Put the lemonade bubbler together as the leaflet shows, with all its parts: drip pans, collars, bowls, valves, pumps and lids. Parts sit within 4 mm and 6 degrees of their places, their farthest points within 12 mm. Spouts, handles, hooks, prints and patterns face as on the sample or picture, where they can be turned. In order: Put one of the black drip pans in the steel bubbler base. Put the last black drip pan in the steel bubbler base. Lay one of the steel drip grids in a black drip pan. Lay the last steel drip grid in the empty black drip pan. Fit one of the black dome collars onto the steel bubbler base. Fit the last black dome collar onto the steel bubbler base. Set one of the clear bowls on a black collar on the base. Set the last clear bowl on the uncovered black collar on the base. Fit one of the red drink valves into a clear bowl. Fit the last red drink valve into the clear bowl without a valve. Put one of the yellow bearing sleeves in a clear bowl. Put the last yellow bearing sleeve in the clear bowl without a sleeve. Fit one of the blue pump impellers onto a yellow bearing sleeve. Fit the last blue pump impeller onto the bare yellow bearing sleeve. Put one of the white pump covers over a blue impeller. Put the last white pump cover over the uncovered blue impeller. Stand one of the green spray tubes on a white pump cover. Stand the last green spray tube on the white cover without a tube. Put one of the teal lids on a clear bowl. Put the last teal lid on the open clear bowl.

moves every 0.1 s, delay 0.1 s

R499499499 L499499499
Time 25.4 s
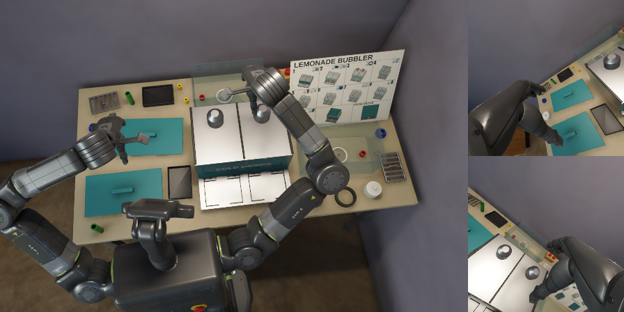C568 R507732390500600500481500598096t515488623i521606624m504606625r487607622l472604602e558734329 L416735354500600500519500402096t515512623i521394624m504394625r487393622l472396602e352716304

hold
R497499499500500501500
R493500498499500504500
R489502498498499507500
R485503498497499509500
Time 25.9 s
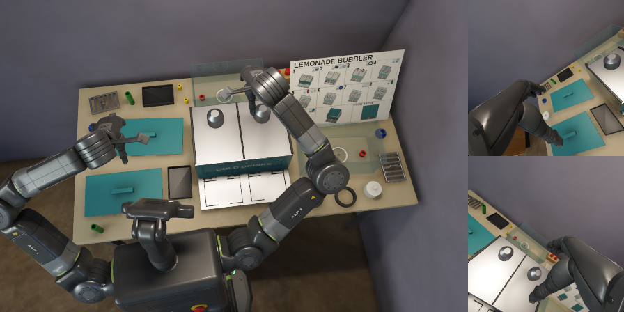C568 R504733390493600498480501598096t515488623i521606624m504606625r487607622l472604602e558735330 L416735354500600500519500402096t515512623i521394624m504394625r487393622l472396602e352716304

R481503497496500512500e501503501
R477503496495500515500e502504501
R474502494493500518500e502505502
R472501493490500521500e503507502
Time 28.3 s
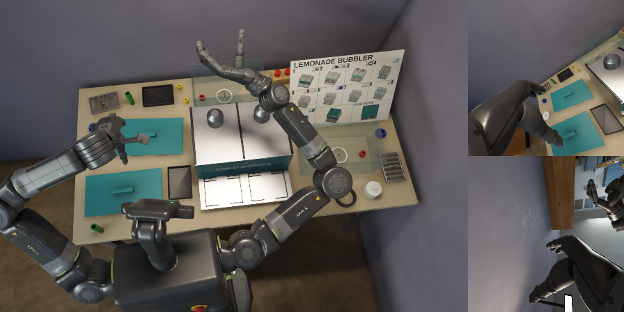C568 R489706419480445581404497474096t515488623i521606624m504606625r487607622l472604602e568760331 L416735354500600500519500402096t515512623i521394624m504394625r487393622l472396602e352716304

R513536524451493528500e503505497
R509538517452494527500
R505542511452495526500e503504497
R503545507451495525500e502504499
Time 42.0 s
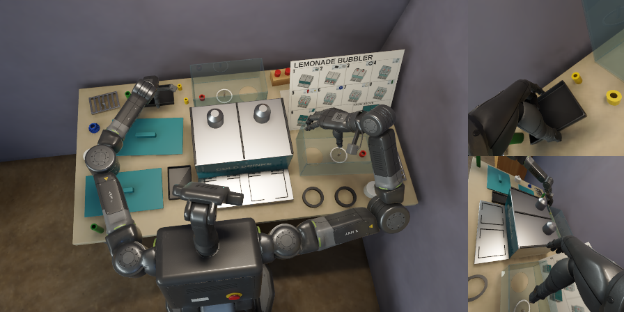C568 R568768373500600500417500556096t515488623i521606624m504606625r487607622l472604602e611770308 L416831450500600500511500401060t515505625i515402626m506456573r490460565l478461558e389775352

L499493499m500500497r500500497l501499497
L500488499m500500497r500500497
L500486498i501514502m500500497l500500498
L499485499m500500497r500499497l500500498
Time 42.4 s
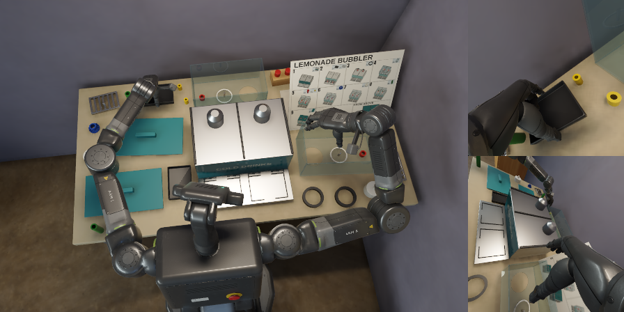C568 R568768373500600500417500556096t515488623i521606624m504606625r487607622l472604602e611770308 L416827450500600500511500401059t515504625i515403626m506456569r490460561l479460555e389772352

L499489499
Lm500500497r500499497l500499498
hold
L500498499m500500497r500499498l500499498
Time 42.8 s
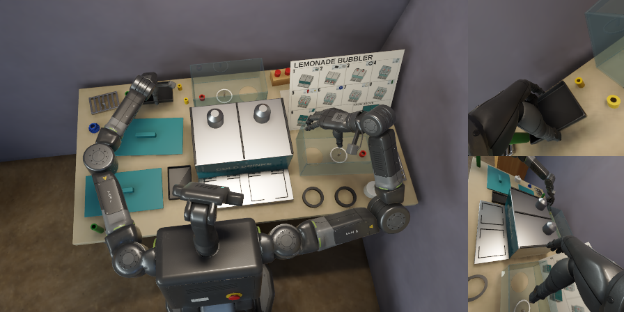C568 R568768373500600500417500556096t515488623i521606624m504606625r487607622l472604602e611770308 L416825450500600500511500401059t515504625i515403626m506456565r490459558l478459552e389771352

hold
hold
L500492497m500499499r500499499
L502484492
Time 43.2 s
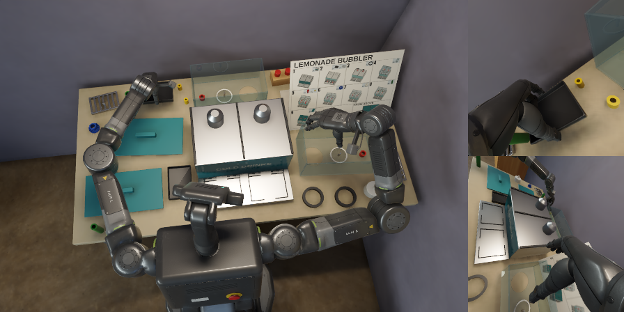C568 R568768373500600500417500556096t515488623i521606624m504606625r487607622l472604602e611770308 L416825450500600500511500401059t515504625i515403626m507456563r490458557l478458551e389771352

L507476480501500500500
L512472468
L514469461501500501500e477476485
L516469459501500501500e480476484
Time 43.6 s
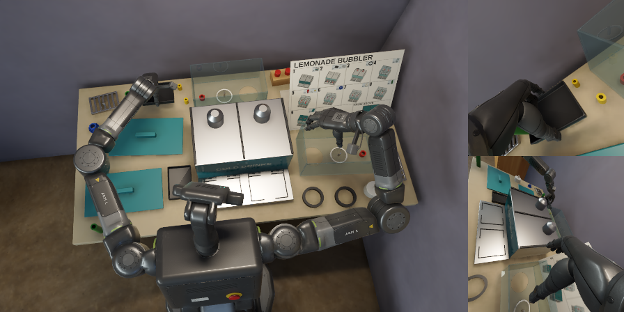C568 R568768372500600500417500556096t515488623i521606624m504606625r487607622l472604602e611770308 L420813439499600501511502401060t515504625i515403626m506455563r490457556l478458551e380763347

L517469457e483479485
L517469458500500501500e487480486
L517468457500500501500e490480487
L517468458501500501500e492479487
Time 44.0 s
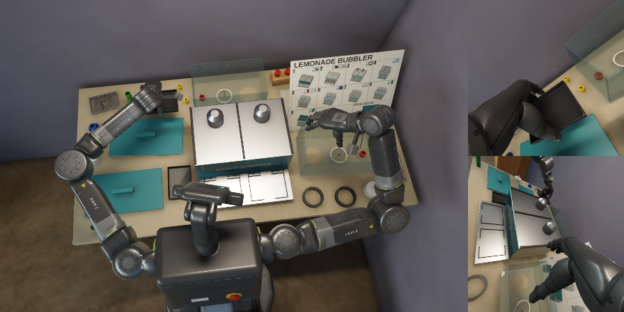C568 R568768373500600500417500556096t515488623i521606624m504606625r487607622l472604602e611770308 L427801421498600503511503401060t515504625i515403626m506455563r490457556l478458551e373754340

L517468457
L517470457500500501500
L517470457
L517471457500500501500
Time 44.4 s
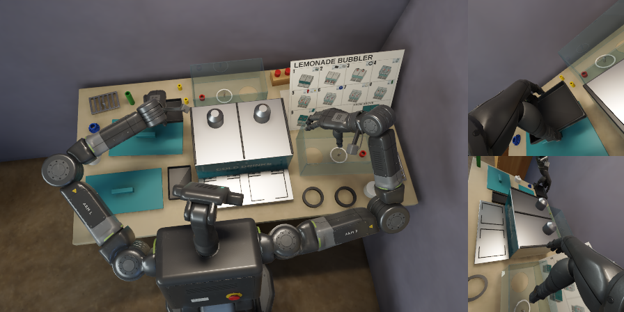C568 R568768373500600500417500556096t515488623i521606624m504606625r487607622l472604602e611770309 L434788404496600505511505401060t515504625i515403626m506455563r490457556l478458551e371746335

L518472455501500501500e501479490
L518474456e504478491
L516477461e505481493
L513483468500500501500e506485496
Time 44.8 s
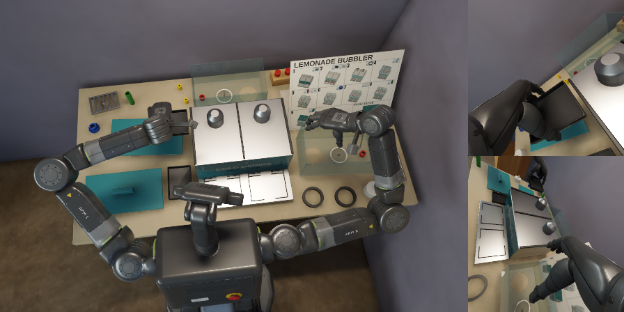C568 R568768373500600500417500556096t515488623i521606624m504606625r487607622l472604602e611770308 L441779388495600507511507401060t515504625i515403626m506455563r490457556l478458551e371738331

L508493480
L503502490
L500504497t502486502i500514502
hold
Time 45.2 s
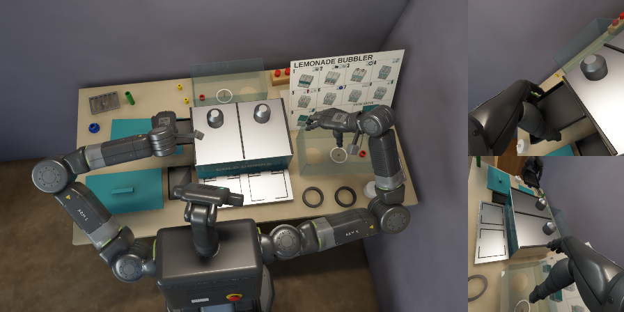C568 R568768373500600500417500556096t515488623i521606624m504606625r487607622l472604602e611770308 L444777381494600507511507401060t515504625i515403626m506455563r490457556l478458551e372736331

hold
hold
Lt499486502 B498498500
B491492500
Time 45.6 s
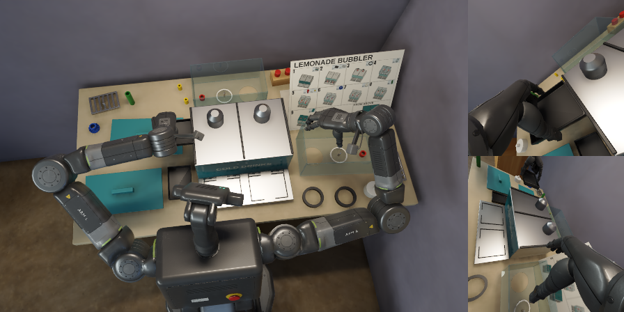C568 R568768372500600500417500556096t515488623i521606624m504606625r487607622l472604602e611770308 L444778381494600506511507401060t516504625i515403626m506455563r490457556l478458551e373736331

B480483500
B470474500
B463467500
B458462500
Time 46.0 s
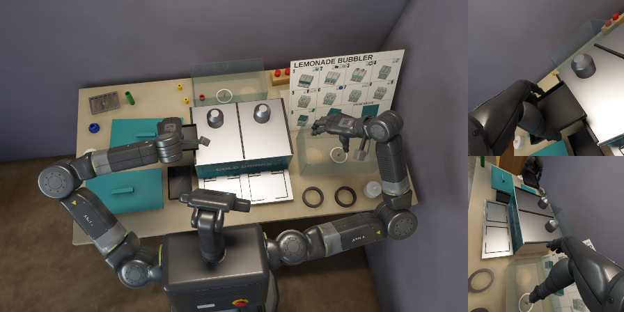C568 R577767364500600500417500556096t515488623i521606624m504606625r487607622l472604602e623770297 L452777372495600507511507401060t516504625i515403626m506455563r490457556l478458551e384736320

B455460501
B454459501
B456461500
B461466500
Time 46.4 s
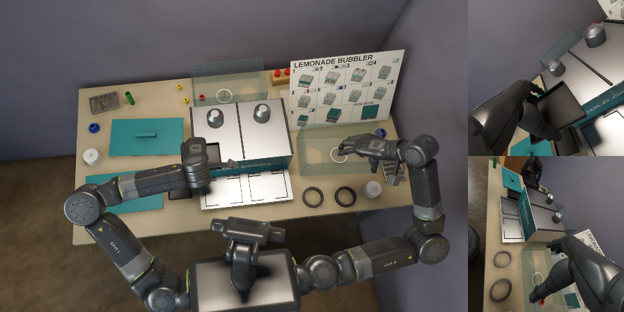C568 R600768344499600500417500555096t515488623i521606624m504606625r487607622l472604602e642770280 L475777352494600507511507401060t516504625i515403626m506455563r490457556l478458551e404736302

B467471500
B475477501
B485486500
B494495500
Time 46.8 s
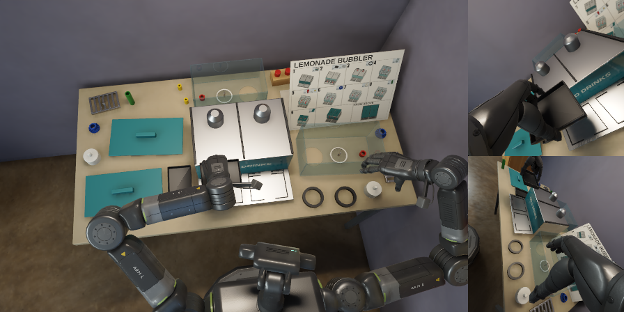C568 R611768334499600500417500555096t515488623i521606624m504606625r487607622l472604602e653770270 L486777342494600507511507401060t516504625i515403626m506455563r490457556l478458551e415737292

hold
hold
hold
L503497497
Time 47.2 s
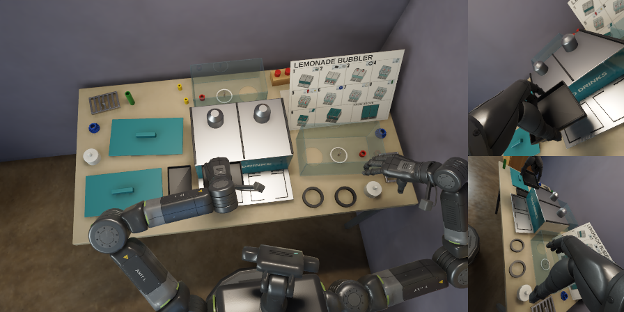C568 R610768334500600500417500555096t515488623i521606624m504606625r487607622l472604602e653770270 L485778342494600506512507401060t516504625i515403626m506455563r490457556l478458551e415736292

hold
hold
hold
R499498500 L499500499
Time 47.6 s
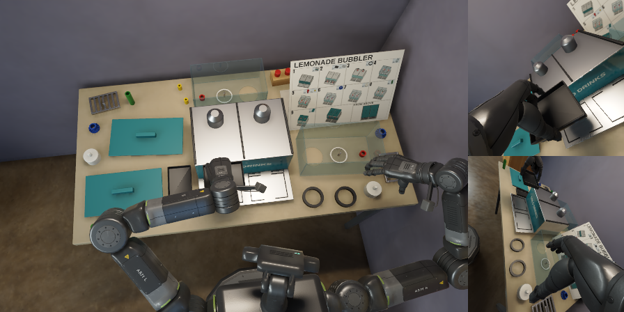C568 R611768334500600500417500555096t515488623i521606624m504606625r487607622l472604602e654770269 L486777342494600506511507401060t516504625i515403626m506455563r490457556l478458551e415736292

R503496502500502500500t500506501i500494501m500494500r500494500l500496502 L499505499
R508497506501506500500t500511501i500489501m500488500r500488500l500491504 L499513499
R517508514501511501500t500511501i500488501m500488500r500488500 L499526499
R525520521501516501500t500512500i500488500m500488500r500488500 L498538499
